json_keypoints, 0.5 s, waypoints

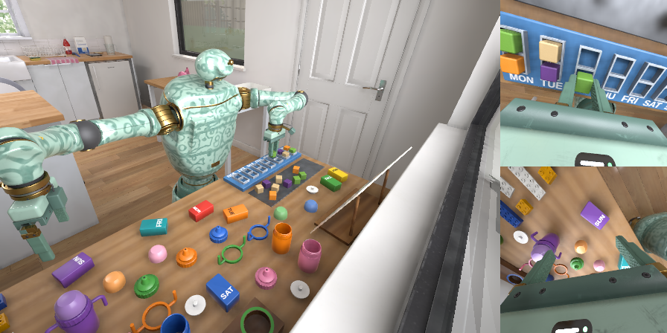R 416 -709 983, 1 1 -100, -87 49 0, 110. L 401 168 859, 0 0 -100, -3 -100 0, 27. Base. Camera 992 -730 1411, -54 66 -51, 76 65 4
{"right": {"points": [415.8, -709.9, 1102.8, 473.3, -740.8, 983.0, 359.7, -677.7, 982.7]}, "left": {"points": [401.1, 167.3, 979.4, 400.6, 144.2, 859.3, 402.0, 191.1, 859.4]}, "base": [0.0, 0.0, 0.000]}

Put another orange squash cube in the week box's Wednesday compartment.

{"right": {"points": [415.8, -709.9, 1102.9, 473.4, -740.8, 983.1, 359.7, -677.7, 982.7]}, "left": {"points": [401.5, 167.4, 965.5, 400.6, 137.8, 845.4, 402.9, 197.7, 845.6]}, "base": [-0.2, 0.0, 0.000]}
